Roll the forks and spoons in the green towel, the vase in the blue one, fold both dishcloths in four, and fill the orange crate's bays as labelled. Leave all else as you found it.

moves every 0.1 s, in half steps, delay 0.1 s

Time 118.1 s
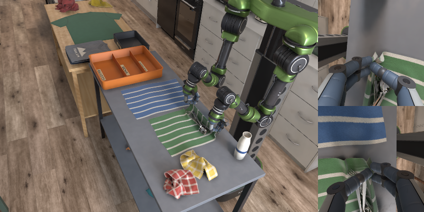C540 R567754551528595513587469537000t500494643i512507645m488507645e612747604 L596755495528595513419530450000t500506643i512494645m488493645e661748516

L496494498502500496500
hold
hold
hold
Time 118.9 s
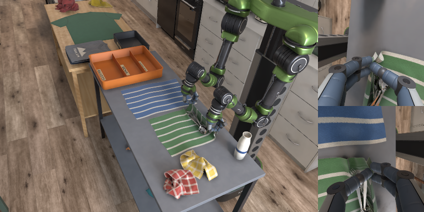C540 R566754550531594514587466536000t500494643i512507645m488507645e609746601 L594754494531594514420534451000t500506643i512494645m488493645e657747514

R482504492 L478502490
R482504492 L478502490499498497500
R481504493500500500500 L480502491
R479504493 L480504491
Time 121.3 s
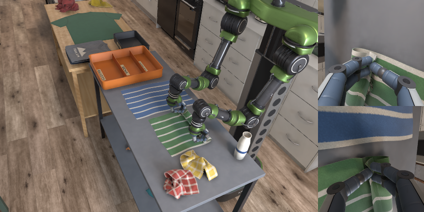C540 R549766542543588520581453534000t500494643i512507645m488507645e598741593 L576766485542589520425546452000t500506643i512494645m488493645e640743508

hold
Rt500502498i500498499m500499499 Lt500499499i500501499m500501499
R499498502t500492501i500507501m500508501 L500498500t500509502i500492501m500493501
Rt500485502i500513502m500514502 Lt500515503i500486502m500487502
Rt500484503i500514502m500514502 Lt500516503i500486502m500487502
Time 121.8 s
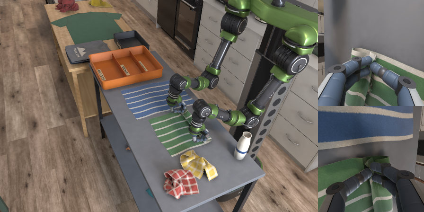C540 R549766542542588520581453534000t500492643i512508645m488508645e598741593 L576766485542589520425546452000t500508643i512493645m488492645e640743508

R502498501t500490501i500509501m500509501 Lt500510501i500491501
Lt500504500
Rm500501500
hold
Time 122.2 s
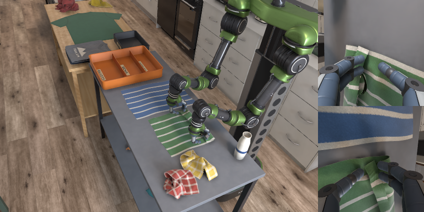C540 R549766543542588520581453534026t500478645i512521647m488521647e597741593 L576766485542589520425546452026t500522645i512479647m488479647e640743508

hold
hold
R500498500
L500498500
L500496500
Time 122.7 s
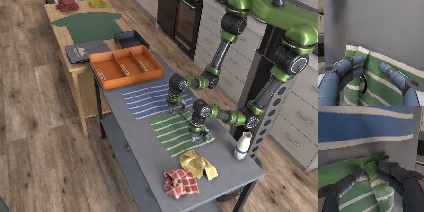C540 R549766542542588520581453534027t500478645i512521647m488521647e597741593 L576766485542589520425546452026t500522645i512479647m488479647e640743508

R500498500
hold
L500498500
R501498503
hold
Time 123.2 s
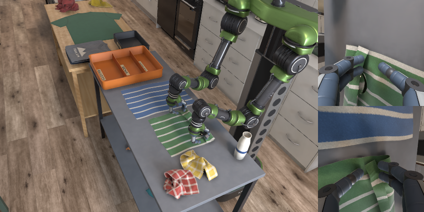C540 R549765542542588520581453534027t500478645i512521647m488521647e597741593 L575765485542589520425546452026t500522645i512479647m488479647e640743508

hold
R502498501
hold
R500496500t500497500i500503500m500503500 L502496501t500503500i500497500m500497500
R496490498498500504500 L498490499498500504500
R492482498497500507500t500498500m500502500 L495482497497500507500t500502500
R490476498496500509500 L492478494496500509500
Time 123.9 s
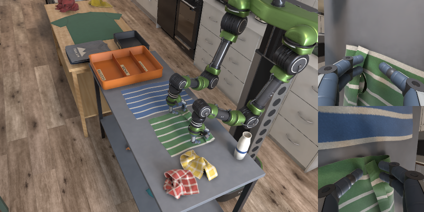C540 R548765542542589520582454534031t500476645i512523647m488523647e597741592 L575765485542589519425545452030t500524645i512477647m488477647e640743508

R490472498495500511500 L490474493496500509500
R488470497494500513500 L488472492495500511500
R485470495493500515500t500498500i500502500m500502500 L485470493493500515500t500502500i500498500m500498500
R479464493492500516500 L482466492492500518500
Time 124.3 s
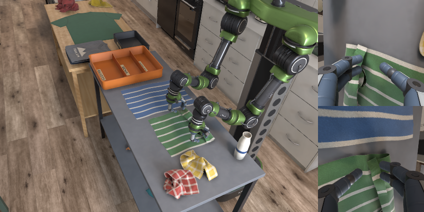C540 R546760541536592517584460536032t500475645i512524647m488524647e597741592 L573761484536592517423540451032t500525645i512476647m488476647e639743507

R476460491491500520500 L478460490490500522500
R471456487488500525500 L473456487488500525500
R467454485487500527500 L469454486487500527500
R467452485487500529500 L467452485487500529500
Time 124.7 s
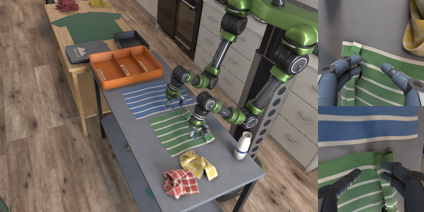C540 R541754539525596512589473537036t500473645i512526647m488525647e596740591 L569754481524596512419527449035t500527645i512474647m488474647e638742507

R467454485487500527500 L469454486486500526500
R478468490491500520500 L480468491489500519500
hold
hold
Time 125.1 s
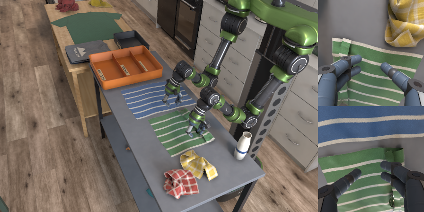C540 R535746536509599505592490539036t500473645i512526647m488526647e596740590 L563747479509600504416510447036t500527645i512474647m488474647e638742507

R501498503 L501498503
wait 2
R502498501
R509500500t500492500i500508499m500508499 L506500507t500508500i500492500m500492500
R521506498499500502500t500483500i500516499m500517499 L514506517499502502500t500516500i500484500m500484500
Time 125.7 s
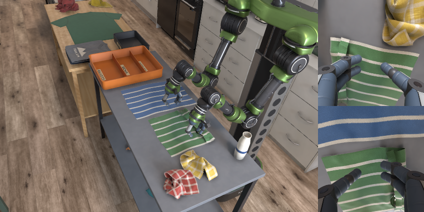C540 R535746536508600504592491539036t500473645i512526647m488526647e596740590 L562746479507600503415508447036t500527645i512474647m488474647e638742508

R533510500498498504500t500478500i500522500m500522500 L522510528t500523500i500476500m500477500
R539512501 L527512532498502504500t500520500i500479499m500479499
R541510501498498504500 L527510532498502504500t500513500
R539510501 L525510531498502504500
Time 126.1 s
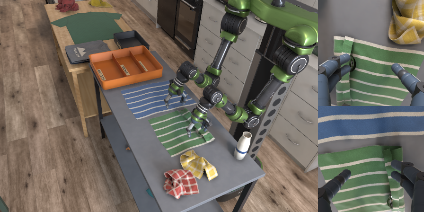C540 R540748536506600503592493540078t500452646i512547647m488547647e600741592 L566748483506600502415506448082t500550646i512451647m488451647e642744510

R538512500498498504500 L524510533499504502500m500498500
R538512500 L524512533501504503500i500499500
R539512501498498504500 L526512534501504503500
R540510499 L526510534498502504500
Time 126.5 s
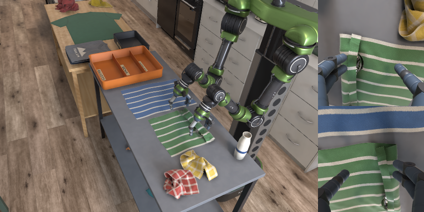C540 R547750536504600503591495541082t500450645i512549647m488548647e605744595 L570750489504600502414505450089t500554646i512447646m488447647e648746513

R540512499497498503500 L525510531498502504500
R539510501 L525512531498502504500
R539512501 L525512531498502504500
R539510501498500504500 L527512532498504504500
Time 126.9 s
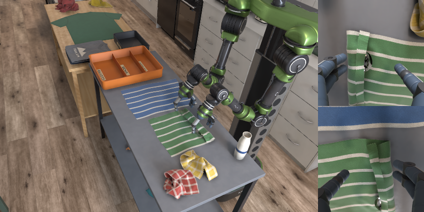C540 R554752536502600501591497542082t500450645i512549647m488548647e609745599 L574752494502600501413502451089t500554646i512447646m488447647e656747515

R538512500 L525512531
R535514501498498504500 L521514530499502502500
R529516500 L519516526499502502500
R521520498 L515520520
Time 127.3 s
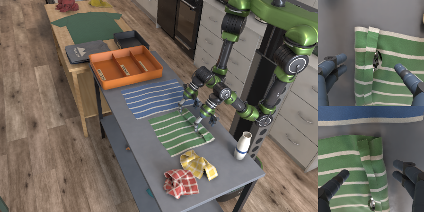C540 R560754535500600500591500542082t500450645i512549647m488548647e614747603 L578755499500600500412500452089t500554646i512447646m488447647e663748517

R513522500 L510522516
R509524500 L506524511
R505526498 L503526508
R504526500 L504526506
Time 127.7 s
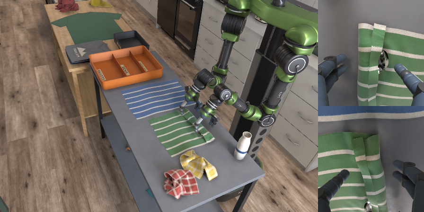C540 R562759535500600500591500542082t500450645i512549647m488548647e616747605 L580759502500600500412500453089t500554646i512447646m488447647e668748518

R504526500 L504524506
R504524502 L503522503
R502522501 L501520503
R502520501 L502518501
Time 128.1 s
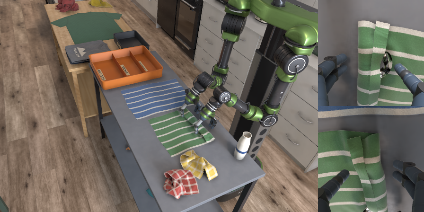C540 R563763535500600500591500542082t500450645i512549647m488548647e617748607 L580763503500600500412500453089t500554646i512447646m488447647e671748518

R502520501 L502518501
R502518501 L502518501
R502514501 L502514501
R502508501
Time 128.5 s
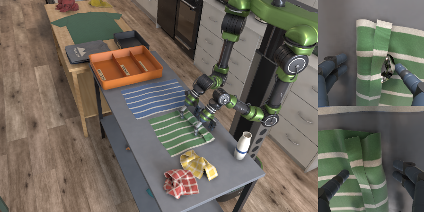C540 R563767535500600500591500542082t500450645i512549647m488548647e618748609 L580767503500600500412500453089t500554646i512447646m488447647e673748518

L501502503
hold
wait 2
R499498502t500502500i500499500m500499500 L500498500t500499500i500502500m500501500
R497498501t500506500i500496500m500496500 L498498499t500495500i500505500m500504500
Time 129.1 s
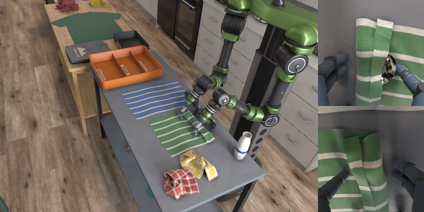C540 R563768535500600500591500542082t500450645i512549647m488548647e618748609 L580768503500600500412500453089t500554646i512447646m488447647e673748518

R496498498t500505500 L496498498t500496500m500505500
Rt500502500i500499500m500499500 L496498498t500496500i500506500m500505500
R498498499t500506500i500496500m500495500 L496498498t500501500i500501500m500501500
R498498499t500505500i500495500 L496498498t500496500i500503500m500503500
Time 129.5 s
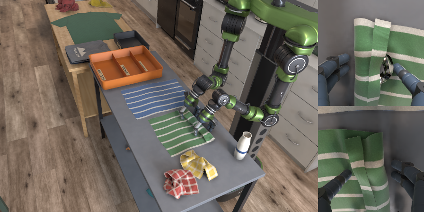C540 R562768534500600500591500542074t500455645i512546647m488545647e618748609 L579767502500600500412500453080t500549646i512453646m488452647e673748518

R498498499t500505500m500495500 L496498498t500497500i500504500m500503500
R496498498t500505500i500495500m500495500 Lt500496500i500505500m500505500
Ri500495500m500495500 L496500498t500496500i500505500m500505500
R498498499t500505500i500495500m500495500 Lt500496500i500505500m500505500
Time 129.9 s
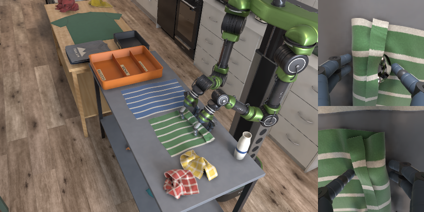C540 R561767534500600500591500542062t500461645i512540647m488540647e618748608 L578767502500600500412500453073t500546646i512457646m488455647e672748518

R498498499i500495500m500495500 L496498498t500496500i500505500m500505500
Ri500498500m500498500 L496498498t500495500i500505500m500505500
R497500501t500506499i500496499m500496499 L496498498t500495500i500505500m500505500
R497500501t500505500i500495500m500495500 L496498500t500495500i500505500m500505500
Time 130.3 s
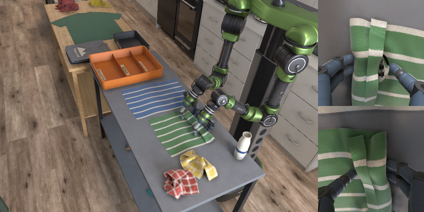C540 R561767534500600500591500542054t500465645i512536647m488535647e617748608 L577767501500600500412500453063t500541646i512462646m488461647e671748518

R496498498i500495500m500495500 L496498500t500495500i500505500m500505500
Rt500504500i500495500m500495500 L496498498t500495500i500505500m500505500
R498498499i500495500m500495500 L496498498t500495500i500505500m500505500
R498498499t500505500i500495500m500495500 L496498498t500498499i500501500m500501500
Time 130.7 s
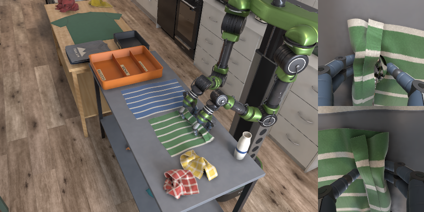C540 R560767533500600500591500542043t500471645i512530647m488530647e617748607 L577767501500600500412500453053t500536646i512466647m488466647e670748518

R496498498i500495500m500495500 L496498498t500494499i500504500m500504500
Rt500504500i500495500m500495500 Lt500492498i500506499m500506499
R497498501t500504500i500495500m500495500 L498498499t500493499
R497498501t500502500i500499500m500499500 L498498499t500494499i500506499m500506499
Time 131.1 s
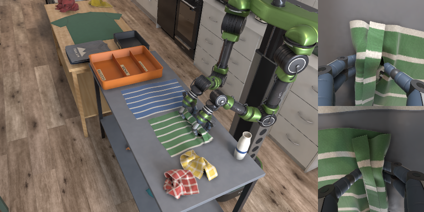C540 R559767533500600500591500542033t500475645i512525647m488524647e617747607 L576767501500600500412500453043t500530645i512470646m488470646e669748518

Rt500505499i500496499m500496499 L498498499t500495499i500505499m500505499
Rt500506498i500495498m500495498 Li500505500m500505500
Ri500495499 Lt500496500i500504500
Rt500504499m500495499 Lt500496500i500504500m500505500
